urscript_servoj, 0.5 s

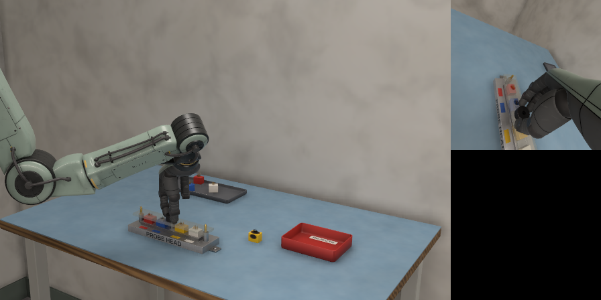R joints 66 15 96 40 -110 -83, 372 -352 67, 0 0 -100, 85 52 0, 25, tips 20 34 150, 31 79 151, 8 78 151, -14 49 80. Torso joints 681. Camera -851 -826 592, 93 26 -27, 27 -96 0
servoj([1.1453, 0.2611, 1.6685, 0.6950, -1.9259, -1.4434])
rq_move(199)
set_thumb([0.020, 0.034, 0.150])
set_index([0.031, 0.079, 0.151])
set_middle([0.008, 0.078, 0.151])
set_ring([-0.014, 0.049, 0.080])
set_torso([0.681])

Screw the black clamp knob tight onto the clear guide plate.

servoj([1.1496, 0.1159, 1.8634, 0.6011, -1.6917, -1.0353])
rq_move(240)
set_thumb([0.022, 0.056, 0.142])
set_index([0.029, 0.065, 0.147])
set_middle([0.007, 0.066, 0.145])
set_ring([-0.014, 0.049, 0.074])
